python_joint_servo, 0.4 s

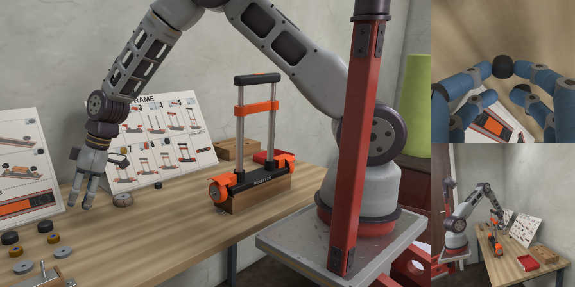R joints -35 42 99 28 24 -146, 816 420 50, 14 33 -93, -92 39 0, 20, tips 18 -18 146, 18 18 146, -18 14 145, -18 -14 145. Torso joints 343. Base. Camera 14 660 426, 72 -63 -28, -66 -75 0
arm.servo_j([-0.615, 0.737, 1.719, 0.488, 0.412, -2.549])
arm.gripper.move(0.020)
arm.move_thumb(0.018, -0.018, 0.146)
arm.move_index(0.018, 0.018, 0.146)
arm.move_middle(-0.018, 0.014, 0.145)
arm.move_ring(-0.018, -0.014, 0.145)
torso.move(0.343)
base.move(0.000, 0.000, 0.000)

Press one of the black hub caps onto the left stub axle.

arm.servo_j([-0.629, 0.712, 1.713, 0.326, 0.480, -2.400])
arm.gripper.move(0.003)
arm.move_thumb(0.018, -0.007, 0.142)
arm.move_index(0.018, 0.001, 0.140)
arm.move_middle(-0.018, 0.003, 0.140)
arm.move_ring(-0.018, -0.003, 0.140)
